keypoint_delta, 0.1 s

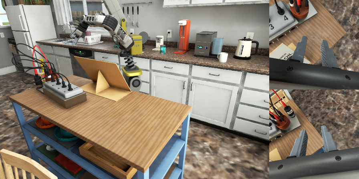R -580 192 1672, -69 61 -38, -49 0 87, 31. L -484 226 1414, -56 83 -2, -3 0 100, 31. Base. Camera 1471, -1 41 91, 100 3 0

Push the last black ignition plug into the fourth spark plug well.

done
